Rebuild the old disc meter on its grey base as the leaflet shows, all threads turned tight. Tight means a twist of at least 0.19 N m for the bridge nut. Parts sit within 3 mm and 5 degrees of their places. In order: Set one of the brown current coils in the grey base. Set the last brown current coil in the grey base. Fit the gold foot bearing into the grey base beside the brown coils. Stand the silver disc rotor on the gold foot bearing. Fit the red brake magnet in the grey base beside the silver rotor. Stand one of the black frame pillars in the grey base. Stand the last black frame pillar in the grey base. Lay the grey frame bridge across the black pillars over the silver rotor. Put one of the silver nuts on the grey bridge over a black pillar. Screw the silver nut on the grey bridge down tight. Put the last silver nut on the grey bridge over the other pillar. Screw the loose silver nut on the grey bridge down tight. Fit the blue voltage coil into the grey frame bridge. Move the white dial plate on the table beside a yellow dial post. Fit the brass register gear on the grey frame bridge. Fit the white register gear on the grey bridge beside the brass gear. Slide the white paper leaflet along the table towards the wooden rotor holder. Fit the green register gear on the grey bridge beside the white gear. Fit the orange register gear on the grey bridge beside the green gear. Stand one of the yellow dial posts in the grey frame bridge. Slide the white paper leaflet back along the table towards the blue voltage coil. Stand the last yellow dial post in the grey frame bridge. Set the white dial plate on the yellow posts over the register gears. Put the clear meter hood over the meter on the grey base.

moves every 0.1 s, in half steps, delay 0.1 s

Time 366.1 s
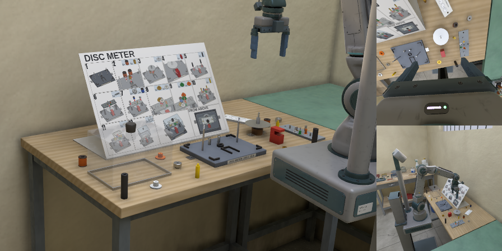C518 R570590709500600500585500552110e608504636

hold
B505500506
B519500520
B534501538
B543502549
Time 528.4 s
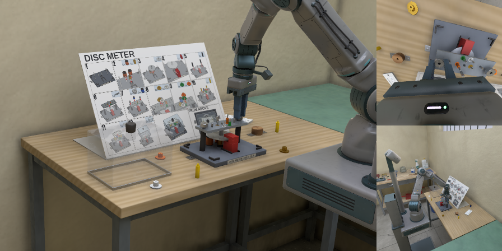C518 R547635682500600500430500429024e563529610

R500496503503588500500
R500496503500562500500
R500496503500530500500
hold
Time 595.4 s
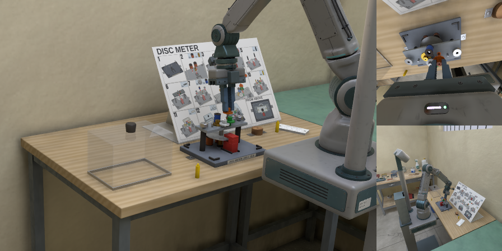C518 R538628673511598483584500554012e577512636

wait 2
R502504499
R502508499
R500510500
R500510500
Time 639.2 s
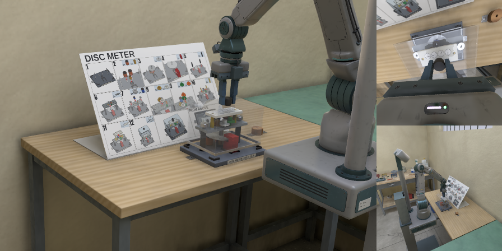C518 R535621668499600500584501554029e583509617

R497504500e489506491
R500506500
R501508502
R501508502
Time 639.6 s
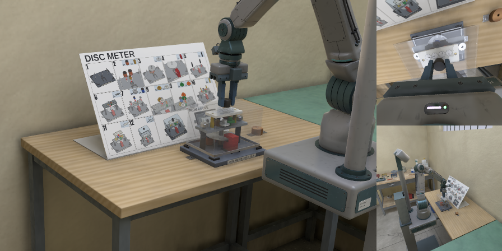C518 R535623668499600500584501554029e581510616

R500508500
R502506499
hold
hold
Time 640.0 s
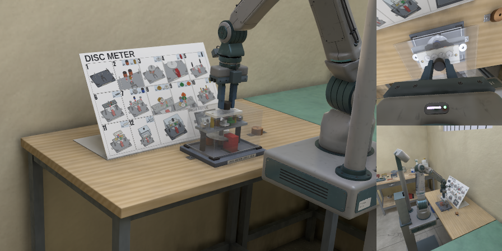C518 R535624668499600500584501554029e580510616

R500500500
hold
R500502500500500500515
hold
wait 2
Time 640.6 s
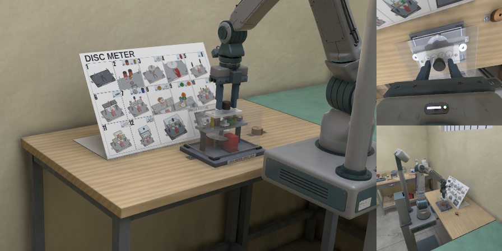C518 R535624668499600500584501554044e580511616

R500498500500500500526
R500486500502500499500
R500470500
R502448499
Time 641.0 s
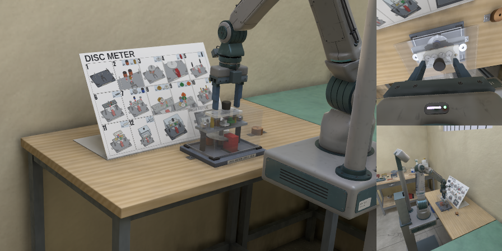C518 R535623668500600500584500554070e582510615

R503432495
R511424485
R519426476
R522444474e610472575
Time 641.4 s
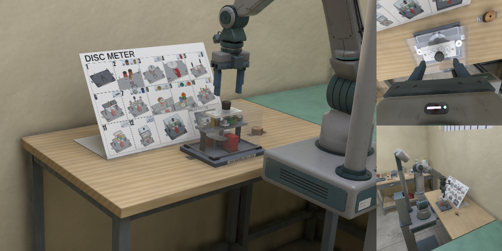C518 R537609666500600501584500554070e598504619

R521466475499500498500e607482622
R519476479e596498644
R516472482e575508609
R516472479e553508557
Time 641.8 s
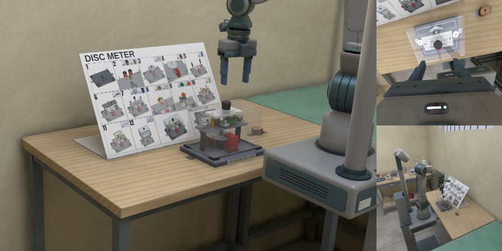C518 R541601661500600500584500554070e618503644

R515476480e537506526
R508484488500500500500e522502513
hold
hold
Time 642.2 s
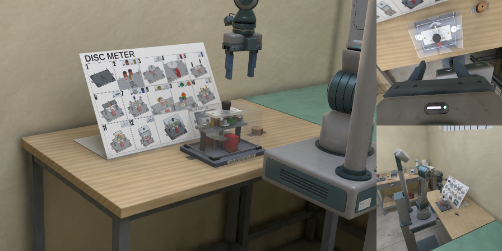C518 R543597658500600501584500554070e623503648

hold
R502500499
hold
hold
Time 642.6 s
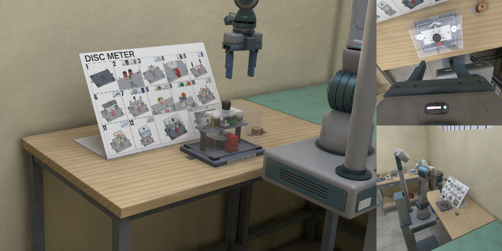C518 R543597658500600501584500554070e624503648

hold
hold
hold
hold
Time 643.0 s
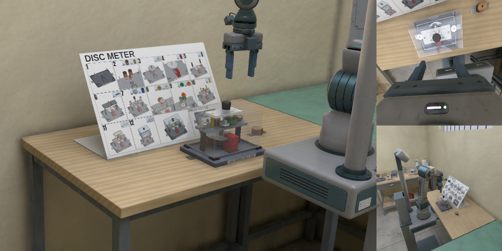C518 R543597658500600501584500554070e623503647

hold
hold
hold
hold
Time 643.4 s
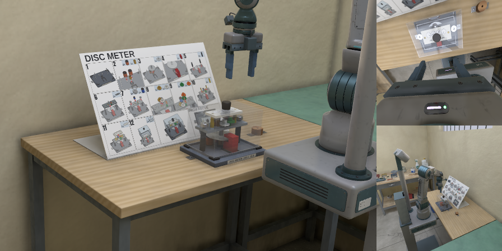C518 R543597658500600501584500554070e623503647

done
